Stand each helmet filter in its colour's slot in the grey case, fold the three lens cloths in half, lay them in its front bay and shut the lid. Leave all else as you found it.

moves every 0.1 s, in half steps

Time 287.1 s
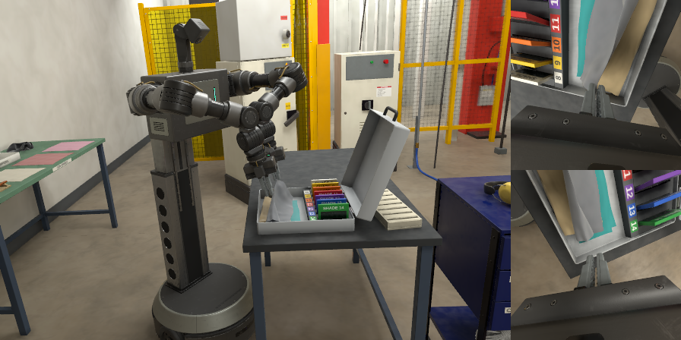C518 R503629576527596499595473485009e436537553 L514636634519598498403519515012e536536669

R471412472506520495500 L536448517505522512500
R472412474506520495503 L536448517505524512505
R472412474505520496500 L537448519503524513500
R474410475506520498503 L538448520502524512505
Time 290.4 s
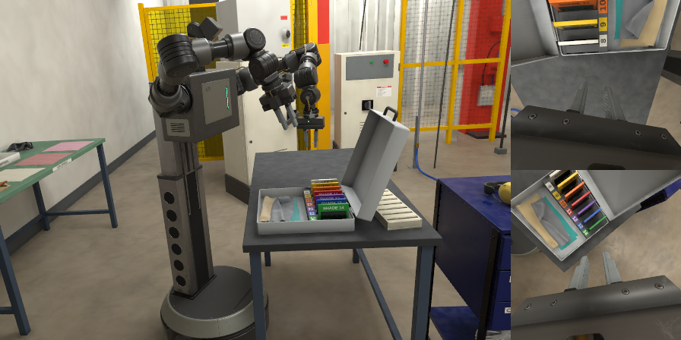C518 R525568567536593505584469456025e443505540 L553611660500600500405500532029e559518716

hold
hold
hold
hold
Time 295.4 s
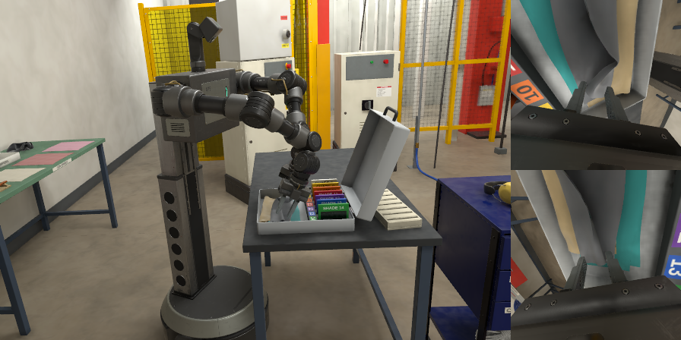C518 R515656587456590499590544502035e497554580 L522656629469593518420464547035e534544664

R499512498506502500500 L499512498496498501500e516520513
R496512498506502500500 L497514500494498502500e517520514
R494510500504502499500 L497514503e512518511
R493506501 L494510502497498503500e511514509
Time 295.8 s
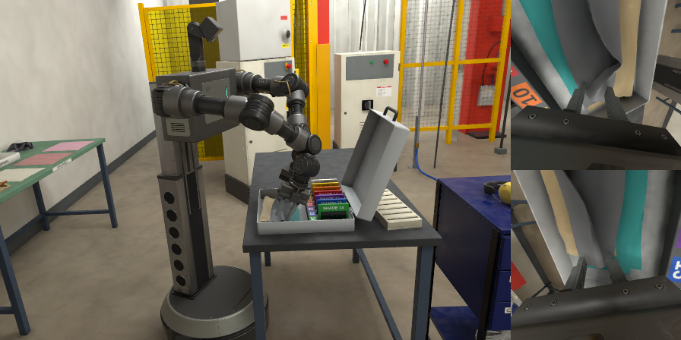C518 R514658587456590503590544503035e496556578 L522658629467593515419464547035e537548667

R490506501 L490506503e509512511
R490498501 L491500505e508504509
R487500500501500502500 L491502508e506508510
R487498500 L488500508e508508509
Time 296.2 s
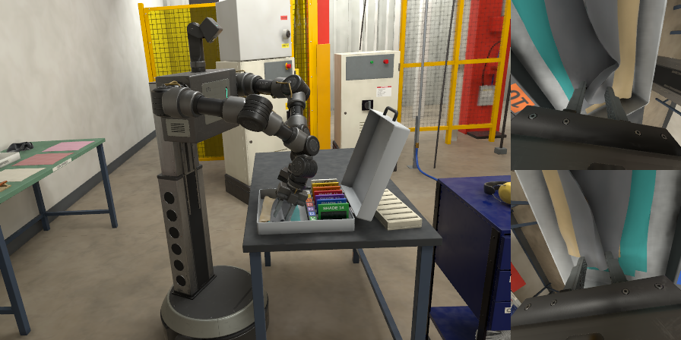C518 R512659587456590504590543503035e495556576 L520659630466593514419464547035e539550669

R487500500 L488500508e508508509
R487500500 L488500508e505502506
R489500499 L491500505e505506506
R492500499 L493500504e505508506
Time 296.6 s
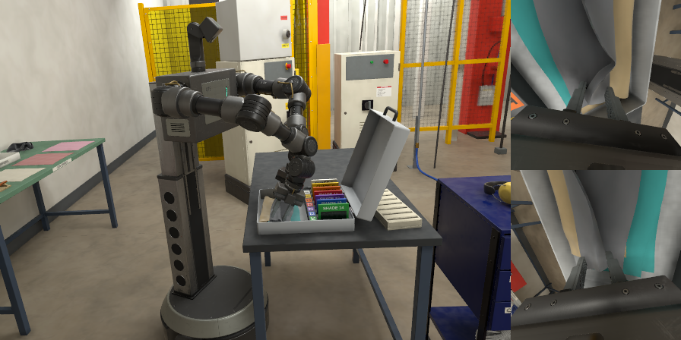C518 R510659587456590504590544503035e494555574 L517659632467593514419464547035e540551670

L494500502e504508505
R498500501 Le501504504
hold
hold
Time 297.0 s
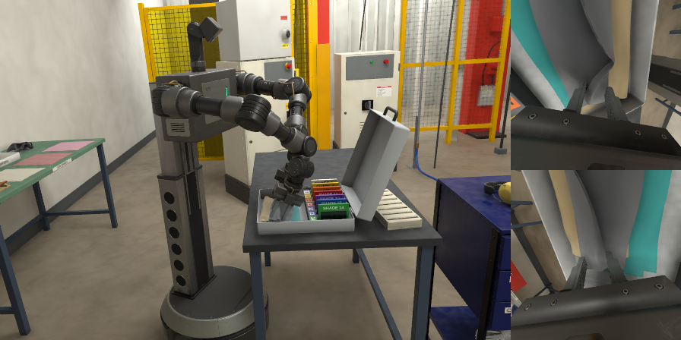C518 R509659587456590504590544503035e494555573 L517659632466593514419464547035e541552671

hold
hold
R500500500500500500495 L500500500499500498496
R502502499500500500490 L502500499499500498492e504508505
R503502500 L502502499e504514505
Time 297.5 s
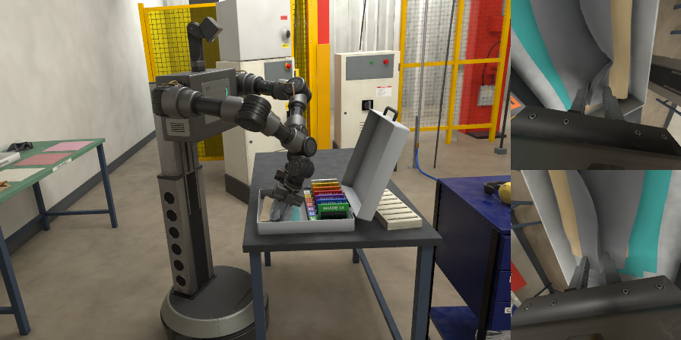C518 R509659587456590504590544503025e494556573 L517659632467593514419465547027e541552671

R503502500500500500497 L503504500500500500496e503512503
R503502500 L503504500e501510502
R502504499500500500496 L502502499500500500496e503514503
R503504500 L500502497e501516502
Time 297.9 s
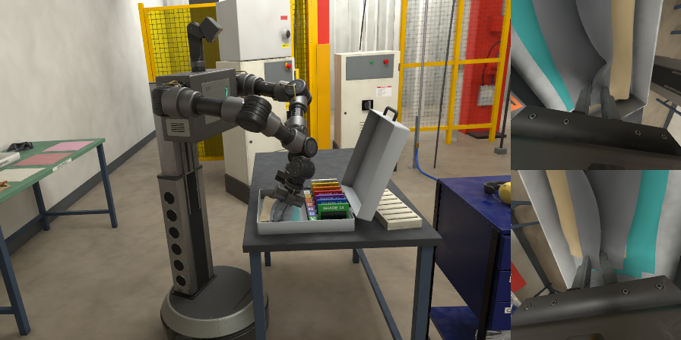C518 R510660587456590504590544503018e494556574 L517660631467593514419465547019e542555672

L502502499e501514502
hold
hold
hold
R500500500500502500496 L500500500500500500496
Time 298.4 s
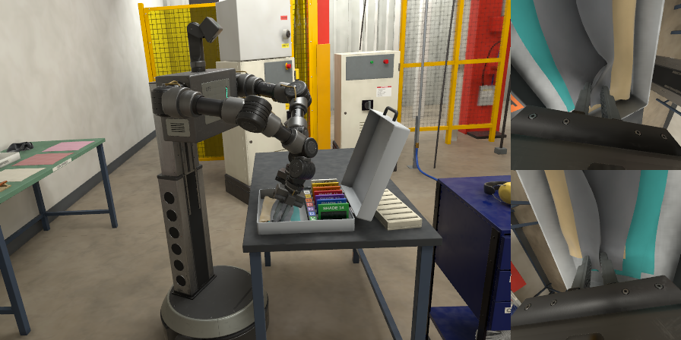C518 R510660587456590504590544503018e494557575 L518660631467593514419465547019e542557672

R503500500500502500491 L502500499500500500491
R503502500 L504500499
R503502500500498500497 L504500499500500500497e501510502
R503502500
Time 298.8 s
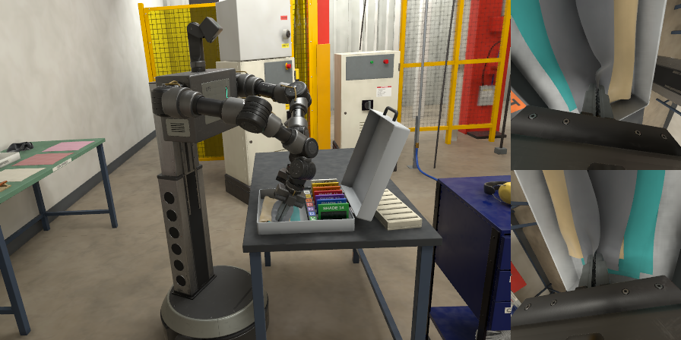C518 R511661587456590504590544503003e494557575 L518660631467593514419464547003e542557673

R504500502499500498495 L502502499500500500495
L503500497500500500500
R503500500500500500500
L502500499
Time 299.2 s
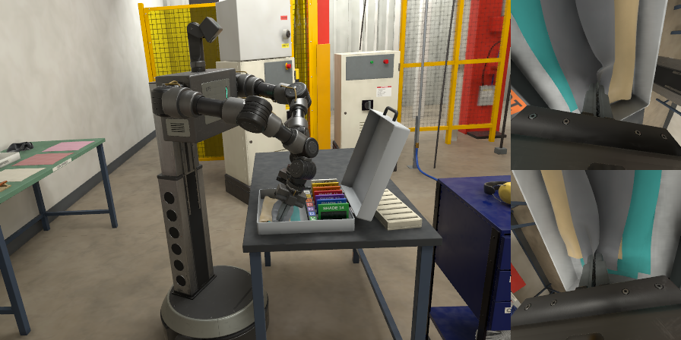C518 R511661587456590504590544502002e495557575 L519660631467593514419464547002e542558672

hold
hold
hold
R500496500499500498500 L498496501
R500492500499500496500 L498492501500496497500
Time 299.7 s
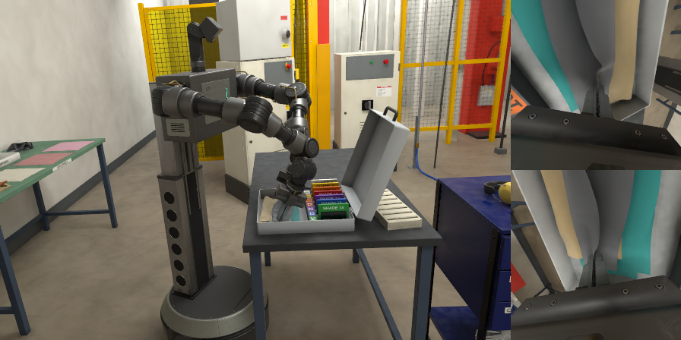C518 R511661587457590504590543502002e495557576 L519660631467593514419464547002e542558672

R499486498499502493500 L497488503500492494500
R499482498499502490500 L497484503499490493500
R500480497499502490500 L495480504498490491500
R502478499500502487500 L495476504497488490500
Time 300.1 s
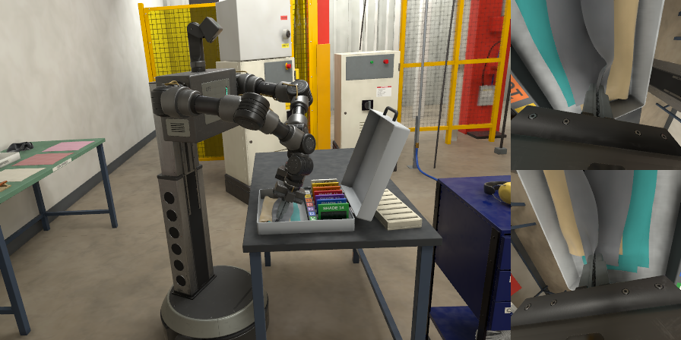C518 R511657586462592503592538501002e492553570 L518657631471595511415469542002e544555675

R503472500500502484500 L494474505498486488500
R503468497499502483500 L497470505500482487500
R505466496497502481500 L497468505498480486500
R506464498497502479500 L497466505497480484500
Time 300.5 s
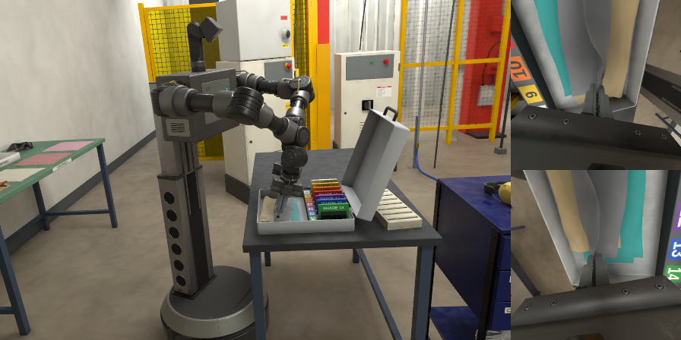C518 R512651586473596503596527499002e487547562 L517652632478597507408477532002e547551678

R506464498497502479500 L498464507497480484500
R506462498499502480500 L498462507499478483500
R507464496499502483500 L501464507500480484500
R512464495499504483500 L501464504498482486500
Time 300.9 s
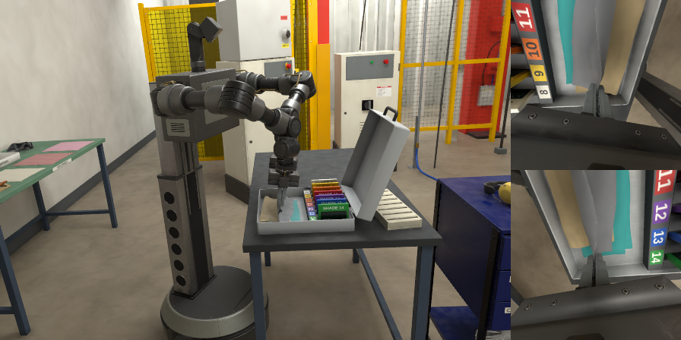C518 R513644585487599502599513498002e481541555 L517644633489599503402489519002e548546680

R515466496498502486500 L507466505498486488500
R517464496498502488500 L511464501498488491500
R519466497498502491500 L516464500499490493500
R519466497499502493500e496470501 L517464501499490493500
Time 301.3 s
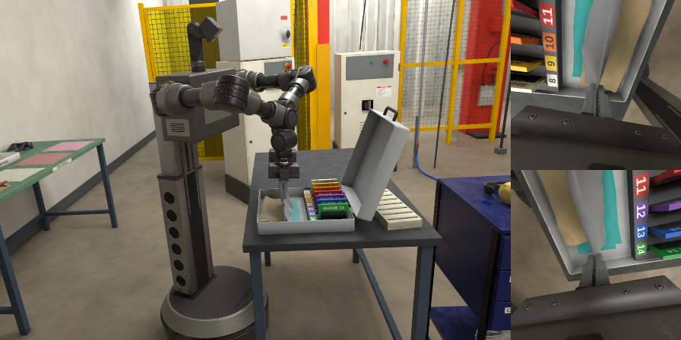C518 R517637585496600501600504496002e478536553 L519637634496600501401495510002e549540681

R517468496499500493500e496472501 L516466500499492493500
R516470497 L516470500500494494500
R513478497499500496500 L511476501502496496500
R509486498 L507484502500496497500
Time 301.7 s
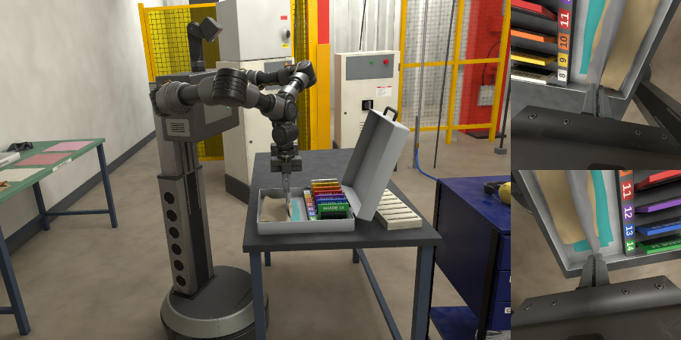C518 R520631584499600500600501496002e477531553 L522631634500600501400499506002e549535681

R503492497
R502496499499500498500
L500500500
hold
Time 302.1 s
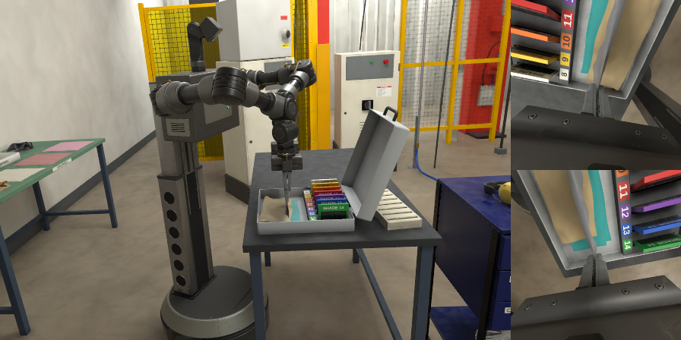C518 R521630584500600500600500496002e477530553 L523630634500600500400500504002e549534682

hold
hold
hold
hold
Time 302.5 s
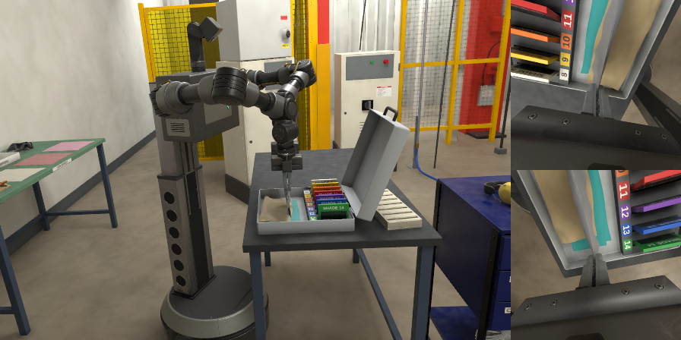C518 R521630584500600500600500496002e477530553 L523630634500600500400500504002e549534682

hold
hold
hold
hold
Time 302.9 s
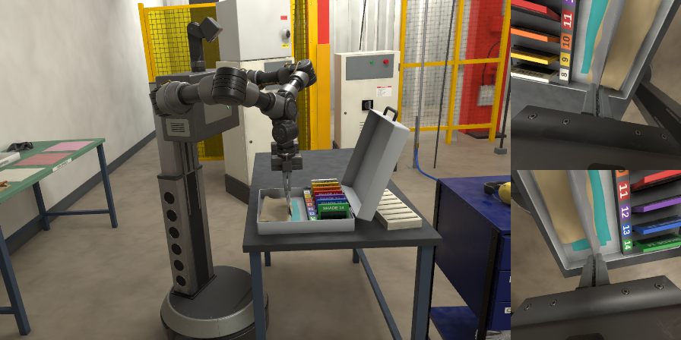C518 R520630584500600500600500496002e477530553 L523630634500600500400500504002e549535682

hold
hold
hold
hold
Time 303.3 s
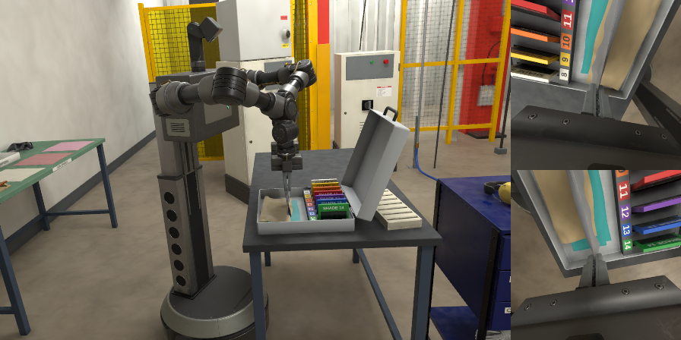C518 R520630584500600500600500496002e477530553 L523630634500600500400500504002e549535682

hold
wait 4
R503502500 L503500500
R507502499 L508502501
R516502497 L516504500
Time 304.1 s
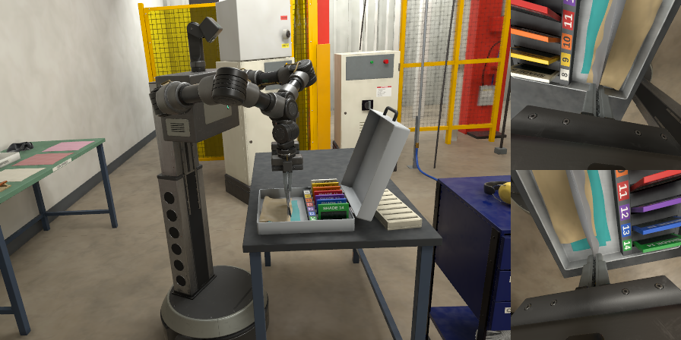C518 R521630584500600500600500496002e477531553 L523630634500600500400500505002e549535682

R523504496 L523504499
R529506497 L528504499
R529506497 L530506498
R530504495 L530506498
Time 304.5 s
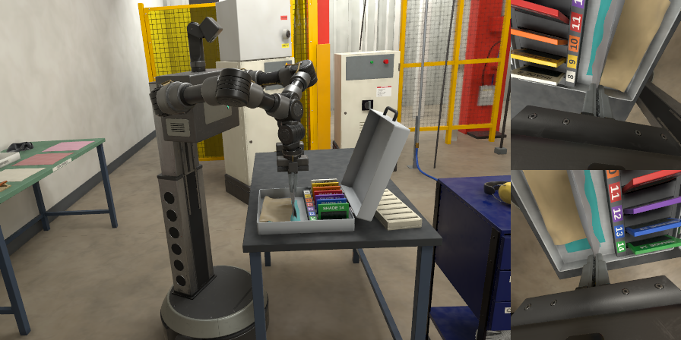C518 R526631583500600500600500496002e480532556 L528631633500600500400500504002e550535683

R530504495 L530506498
R527506495 L528506499
R523510496 L526508499
R516514497 L516512500
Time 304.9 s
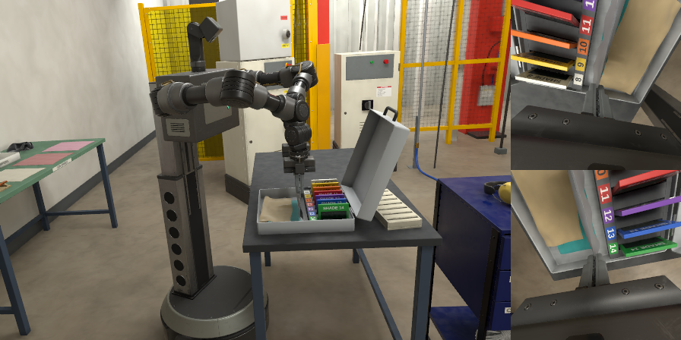C518 R532633583500600500600500496002e483534559 L534633633500600500400500505002e551536685

R506516498 L506516500
R496518498 L496518501
R489516499500500497500 L487518500500500497500
R479514500500500494500 L479516503500500494500
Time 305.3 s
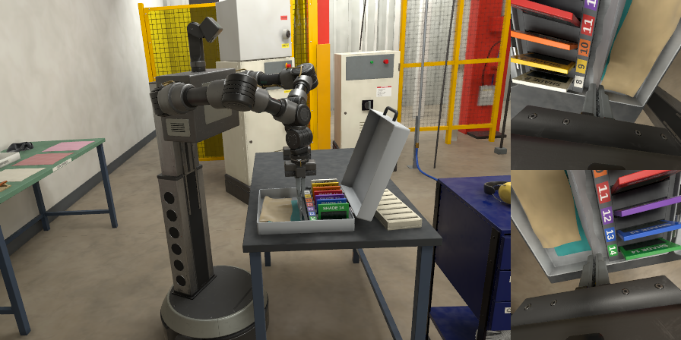C518 R532636582500600500600500496002e483536559 L534636632500600500400500504002e551539684

R472512501 L471512503500500494500e489500483
R466510500499500493500 L466510503500500494500
R466510500499500493500e478498477 L466510503500500494500
R467510502499502493500e479500478 L469512503499500493500
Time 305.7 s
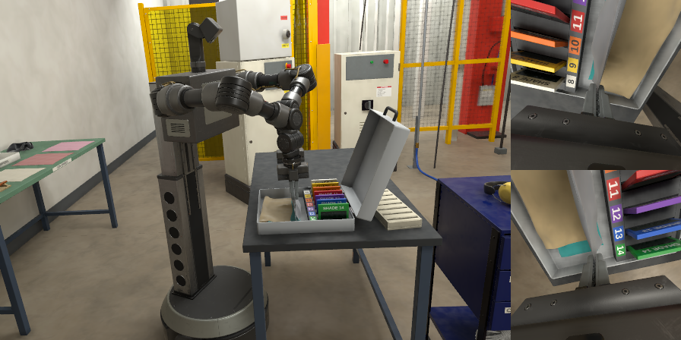C518 R526639583505600500600495496002e479537554 L528639633505600500400504504002e548540680

R469514500500500494500 L469514503499500493500
R469516500500500494500 L469516503500500494500
R470518499499500493500 L469518503500500494500
R469518500499500493500 L469520503500500494500
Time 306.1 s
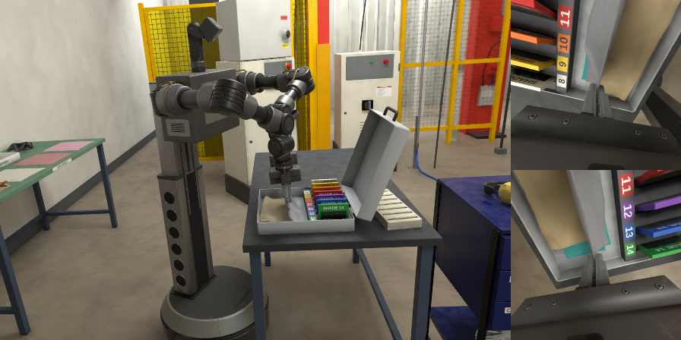C518 R520642583509600500600491496002e475539549 L522642633509600500400509504002e545542676

R470520502499500493500 L471520503499500493500
R472522501499500493500 L474522504499500493500
R474524501499500493500 L474524504499500493500
R474524501498500494500 L473524502500500494500
